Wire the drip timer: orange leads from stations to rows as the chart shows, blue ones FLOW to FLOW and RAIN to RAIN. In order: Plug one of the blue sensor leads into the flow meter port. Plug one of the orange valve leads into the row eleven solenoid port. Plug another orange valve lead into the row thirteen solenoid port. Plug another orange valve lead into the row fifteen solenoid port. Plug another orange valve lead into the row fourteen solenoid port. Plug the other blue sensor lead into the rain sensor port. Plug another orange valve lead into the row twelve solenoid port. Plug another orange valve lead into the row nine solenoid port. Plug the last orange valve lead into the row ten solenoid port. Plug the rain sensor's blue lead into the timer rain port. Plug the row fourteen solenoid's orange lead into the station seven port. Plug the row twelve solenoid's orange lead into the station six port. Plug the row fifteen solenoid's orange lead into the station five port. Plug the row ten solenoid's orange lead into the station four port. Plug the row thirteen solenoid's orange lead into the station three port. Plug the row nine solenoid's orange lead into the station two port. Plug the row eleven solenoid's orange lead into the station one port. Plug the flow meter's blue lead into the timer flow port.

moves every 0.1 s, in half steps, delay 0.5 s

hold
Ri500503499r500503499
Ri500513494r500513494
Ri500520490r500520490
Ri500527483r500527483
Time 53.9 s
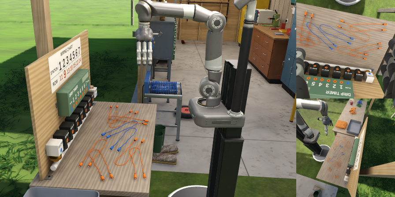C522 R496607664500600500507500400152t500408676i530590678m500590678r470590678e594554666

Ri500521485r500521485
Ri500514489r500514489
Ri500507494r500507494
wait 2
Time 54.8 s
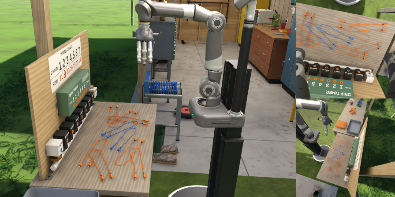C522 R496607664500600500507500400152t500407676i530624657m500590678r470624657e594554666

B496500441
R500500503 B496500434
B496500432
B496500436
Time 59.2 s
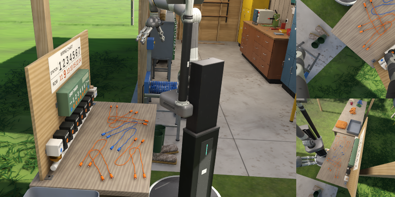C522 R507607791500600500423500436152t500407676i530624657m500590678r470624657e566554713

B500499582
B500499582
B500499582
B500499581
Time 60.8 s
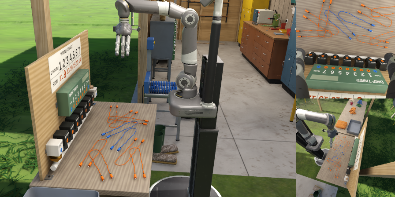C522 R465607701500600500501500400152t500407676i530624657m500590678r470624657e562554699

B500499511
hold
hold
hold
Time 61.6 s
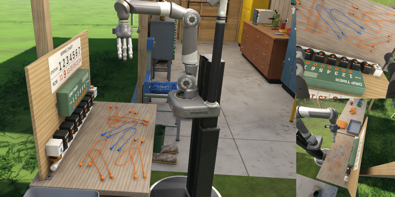C522 R466607685500600500515500401152t500407676i530624657m500590678r470624657e563554696

R500494500e500494500
R500480500e500482500
R500466500e500468500
R500456500e500460500
R500450500e497458500
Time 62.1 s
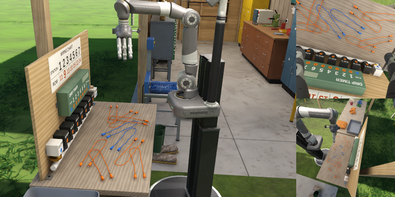C522 R466607685500600500515500401152t500407676i530624657m500590678r470624657e563554696

R500454500e500460500
R500460500e500460500
R500460500e500460500
R500458500e500460500
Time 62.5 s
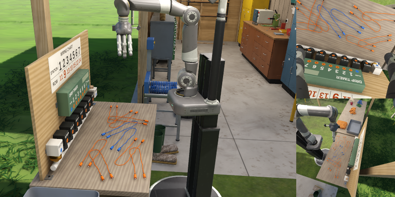C522 R466600685500600500515500401152t500407676i530624657m500590678r470624657e562548696

R500460500e500460500
R500462500e500460500
R500464500e500460500
R500474500e503460500
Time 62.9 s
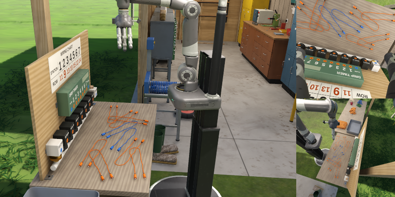C522 R466591685500600500515500401152t500407676i530624657m500590678r470624657e562539696

R500488500e503476500
hold
hold
hold
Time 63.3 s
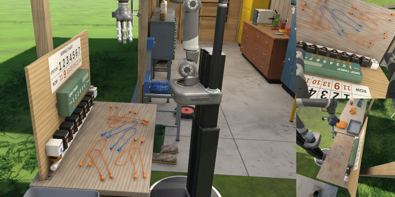C522 R466582685500600500515500401152t500407676i530624657m500590678r470624657e562530696

hold
R500508497503496503500t500503500m500497500
R498520493506492505500t500512500m500489500
R498536487512486508500m500489500
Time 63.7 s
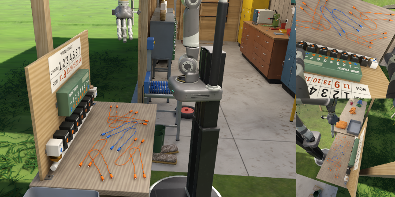C522 R466581685500600500515500401152t500407676i530624657m500590678r470624657e563527696

R496552483515478513500t500510499m500490499
R496564480515474516500t500508499m500490499
R496572480514474517500t500507500m500489500
R494578479513472519500t500507500m500488500
R493584478510472519500t500507500m500488500
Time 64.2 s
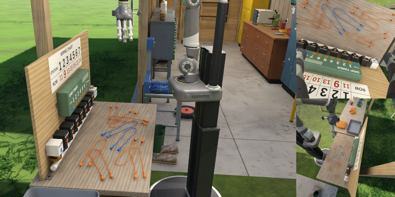C522 R465583685498600502518503402150t500412677i530624657m500585679r470624657e564527696

R493590478507470519500t500507500m500488500
R493598478504470520500t500507500m500488500
R494600479503472518500t500508499m500488500
R494600479498472517500t500509499m500488496
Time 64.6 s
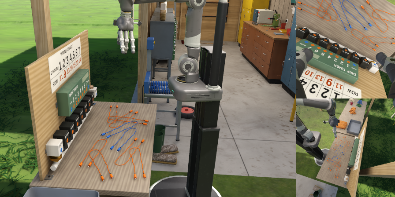C522 R464596681487598512534516408124t500424676i530624657m500571678r470624657e569527694

R493602481495474515500t500510500m500488491
R492602482494476513500t500510500m500487484
R492602482491476511500t500510500m500488486
R492602482489478509500t500509500m500489492
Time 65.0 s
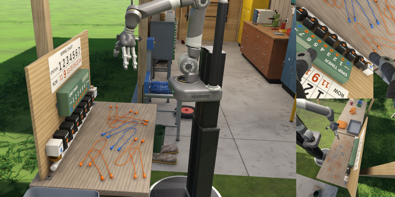C522 R462619675469594514552529420099t500432676i530624657m500554678r470624657e574527694

R493604483488480505500t500511493m500490497
R492604485486480504500t500512488m500494499
R490604484485482503500t500512485m500494500
R492604485484484500500t500512488m500495500
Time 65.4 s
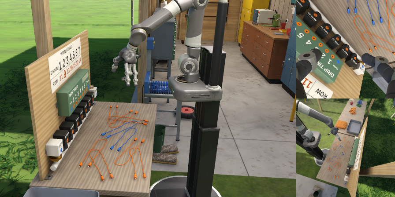C522 R460639671459591506562533429074t500442676i530624657m500539669r470624657e570527695

R490604484484486500500t500510493
R490604484483488498500t500507497e368546515
R492606485481488494500t500506499e366558524
R492604488481490494500t500505500e369572538
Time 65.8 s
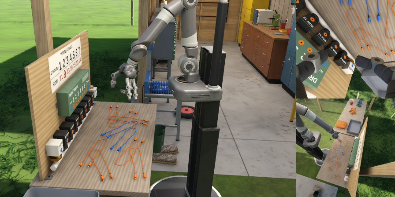C522 R458661667455589492571530437048t500456670i530624657m500527660r470624657e554528695

R491602489481492494500t500502500e377584550
R491602489481492491500t500505499i500497502m500493497r500497502e388594559
R489600488481494489500t500501500i500501500m500499499r500501500e399600558
R491598486481494489500t500506498i500497503m500492496r500497503e410606555
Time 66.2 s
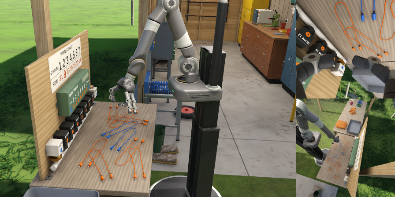C522 R456686662459587475579521442030t500469657i530624657m500522660r470624657e520538698

R494594489481496489500t500500501i500502499m500502501r500502499e426608561
R494590492481498489500t500502501m500503502
R494570495487498491500
R494546498492498493500m500503501
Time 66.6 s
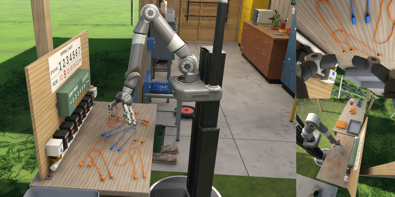C522 R454708659466585460583508445022t500474657i530623658m500519659r470623658e495558709

R498524499495500496500
hold
hold
hold
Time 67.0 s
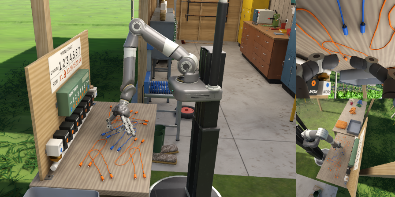C522 R453728656475581448585493448021t500476658i530625657m500519659r470625657e482580722

R498512493
R495526488
R491540479
R490548475
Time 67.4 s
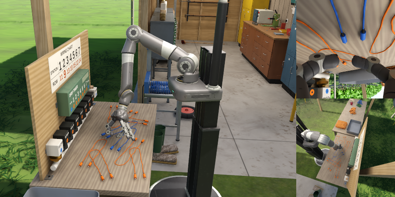C522 R453733656477580445585489448022t500476658i530625657m500521660r470625657e481584725

R493550481
R496544489
R498534496
R500528500
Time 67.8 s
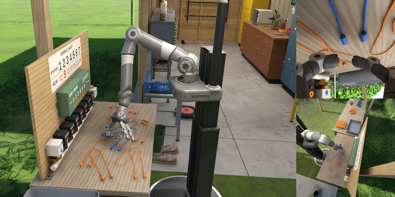C522 R452735654477580445585489448022t500476658i530625657m500521660r470625657e479586723

R499516502
hold
hold
Rt500501500m500498500
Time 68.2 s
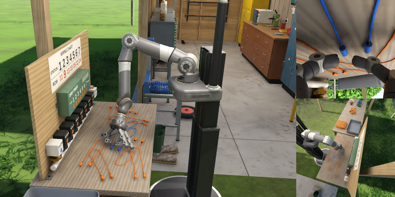C522 R451747650477580445585489448022t500476658i530625657m500521660r470625657e474598718

Rt500505500m500495500
hold
Rm500495500
Rt500503500m500495500
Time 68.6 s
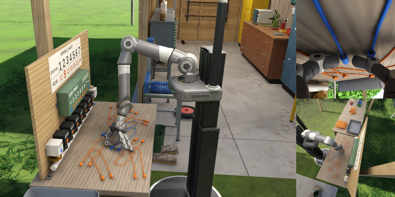C522 R450749650476580445585490448022t500477657i530625657m500521660r470625657e473599717

Rt500503500m500495500
Rt500503500m500496500
Rt500500499m500498499
Rt500508495i500497502m500486491r500497502
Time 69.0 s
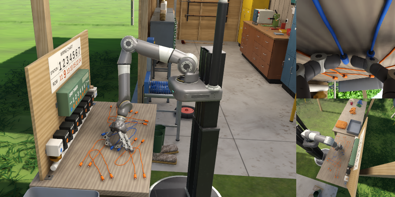C522 R450749650477580445585489448014t500481657i530625657m500517660r470625657e473599717

Rt500515490i500494505m500474482r500494505
Rt500520487i500493506m500469477r500493506
Rt500521486i500492506m500468476r500492506
Ri500492506m500468476r500492506
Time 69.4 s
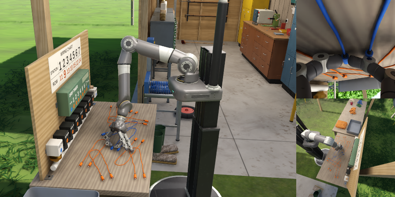C522 R450749650477580445585489448008t500483658i530625657m500514660r470625657e473599717

R499490502t500522485i500492506m500467475r500492506
R500474503i500492506r500492505e509474511
R505450515496498502500i500492505m500467475r500492505e522466545
R514432533490498499500t500519487i500492505m500471479r500492505
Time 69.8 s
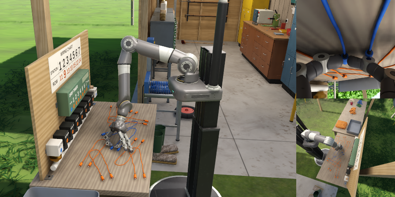C522 R450749650477580445585489448007t500483658i530621660m500513659r470620661e473599718

R519436545485498495500t500516490i500492505m500475484r500492505
R518450547484496497500t500517489i500492505m500473482r500492504e552494614
R518460547484496497500t500519487i500492505m500470478r500496502e544486575
R519462543485498495500t500521486i500493504m500468475r500497501e531470532
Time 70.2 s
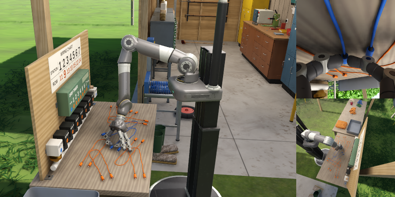C522 R450747650477581445585489448006t500483658i530613666m500513660r470610668e474597719

R522452551481498494500t500523484m500466473r500497501e528456514
R529432567475496492500i500498501
R534416580472496489500r500498501
R534406580472496489500t500522484
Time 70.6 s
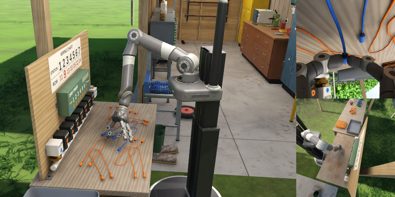C522 R454734659479576438585483451006t500483658i530604672m500513661r470600674e484591739

R529400573471498488500
R523394565471498488500
R517388557471500488500
R510382546471500488500
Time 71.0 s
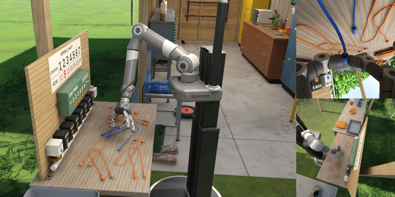C522 R459722670483567428585473455006t500484659i530597676m500513661r470596676e491582745

R505378536472502489500e558460513
R501374530474502488500e557460510
R499372523474502488500e553462503
R494370513474504488500e551464496
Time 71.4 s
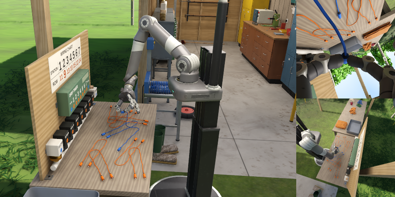C522 R466700686489553416583457463006t500484659i530597676m500513661r470595677e504569750

R490370505475504486500
R490370499475506486500
R487370494475506486500
R484370488478506489500
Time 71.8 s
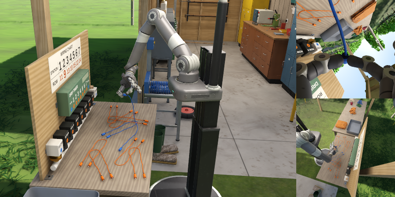C522 R468673695492537407577443471006t500484659i530597676m500513661r470595677e517559752

R483370486484504491500
R484370481488502495500
R486368477
R487370473494502500500
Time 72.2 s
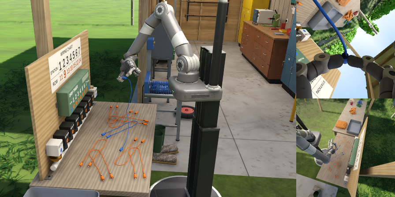C522 R467645697492523403569431478006t500484659i530597676m500513661r470595677e528549748

R480378459
R471392435495500503500
R461418411
R451452391e495494472
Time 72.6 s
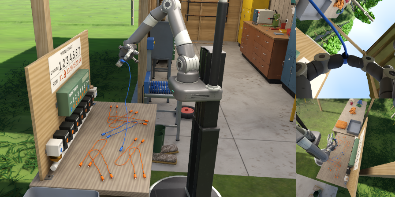C522 R464613693491514401562423484006t500484659i530597676m500513661r470595677e542537735

R448482383
R448510383
R454530391
R461542408
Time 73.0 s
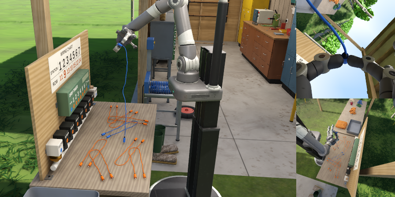C522 R460591685490513401562423483006t500484659i530597676m500513661r470595677e547532724

R471544433
R480534456502504501500
R488520477
R496508489
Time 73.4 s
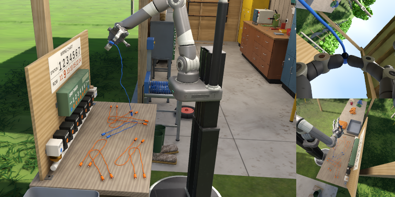C522 R449588658491512401562423485006t500484659i530597676m500513661r470595677e540533721

Rt500521485i500499500m500467473r500499500
R498500499500502500500t500518488i500497501m500471478r500497501
Rt500515491i500495502m500475483r500494502
Rt500512493i500494502m500480487r500494502
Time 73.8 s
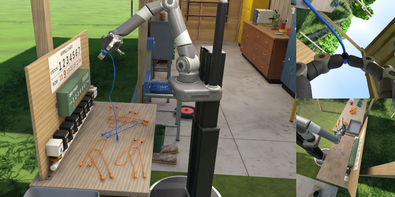C522 R444596645491512401563423485006t500484659i530597676m500513661r470595677e533535722

Rt500511493i500496501m500482488r500498501
Ri500499500r500502499
Ri500502499r500504498
R500506500500502500500
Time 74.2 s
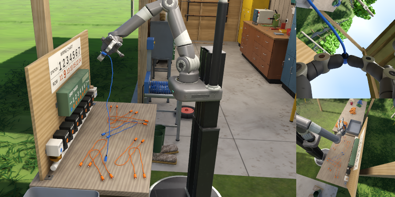C522 R443597644489512401563424484006t500484659i530596676m500513661r470593677e533535722

R500522497503504500500i500503499r500503499
R499544492504508501500
R497570485509512502500
R498592477511516502500t500512493m500480487r500501500
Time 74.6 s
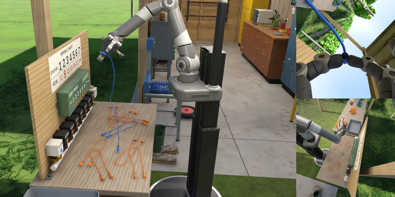C522 R443597644489512401563424484006t500484659i530591678m500513661r470590678e533535722

R498608469513518501500t500514491m500477484
R497618463514522499500t500516489m500474481
R500620460517522499500t500519488m500471478
R501618456518522497500t500520486m500468475
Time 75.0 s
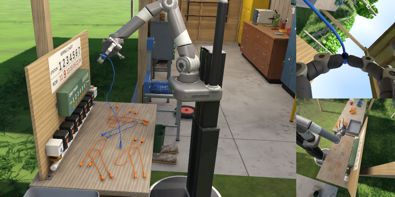C522 R443604643485514402562424480006t500484659i530594677m500513661r470594676e532536721

R499616449517524496500t500522484m500466472
R495616445517524493500
R493614441517524493500
R491612437517524493500
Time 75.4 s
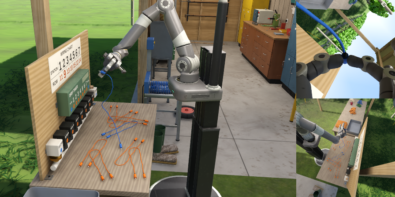C522 R442625637473521406559427467006t500484659i530594677m500512661r470595676e525538721

R488610437516524490500
R484608436516524490500
R481608433515526489500
R474606432515526489500
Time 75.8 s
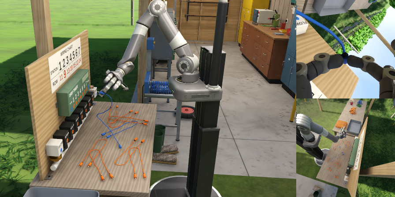C522 R441654625458534416549430448006t500484659i530594677m500513661r470595676e507548716

R468604433513526488500
R463602436512526486500
R453600441512526486500
R444594449509526487500
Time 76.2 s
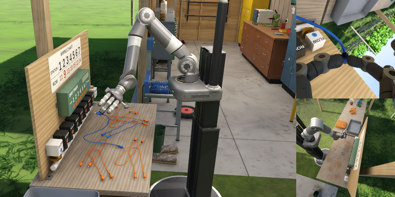C522 R439676613449544426537434435006t500484659i530594677m500513661r470595676e494557704

R439584460506524487500e489570424
R437566475506520490500e491560447
R433542489504514493500e493546465
R437522496501508496500e493532483
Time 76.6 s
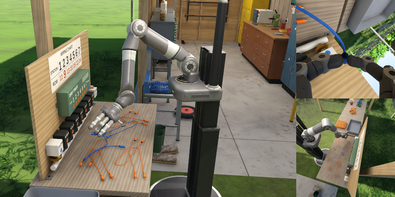C522 R431703597441557443515439423006t500484659i530594677m500513661r470595676e484576675

R448508502
R466500502
R485496503t500521485m500467473r500499500
Rt500518488i500497501m500471478r500496501
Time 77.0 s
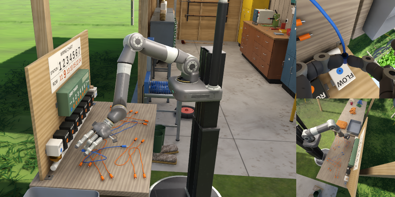C522 R418720590439566455498442418006t500484659i530594677m500513661r470595676e481589663

Rt500515490i500493503m500475483r500494502
Rt500512493m500480487r500494502
R493498502500502500500t500511493i500499500m500482488r500499501
R481492507500504494500i500503499r500503499
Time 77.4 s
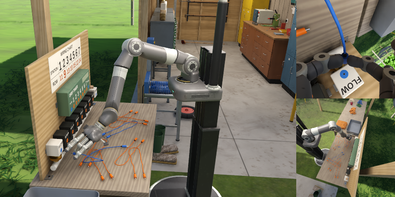C522 R409723590439567457495443418006t500484659i530594677m500513661r470595676e480592663

R468486509499504492500
R460484510499504492500t500512493i500504498m500480487r500503498
R461488508498504493500t500511493m500482488r500503499
R465492507
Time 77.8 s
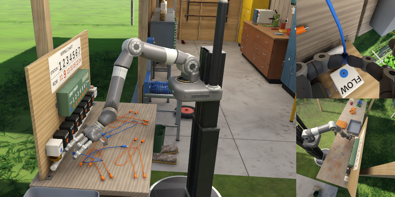C522 R409722590439566457495443418006t500484659i530589679m500512661r470589678e480592663

R474498506
R482498503
R489500501
R489500501
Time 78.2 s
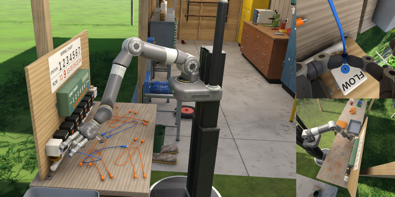C522 R403720592441569459490443419006t500484659i530592678m500512661r470592677e480591663

R492500501
R493500502t500512493i500501500m500480487
R493500502t500514491m500477484
R492500501t500517489m500474481
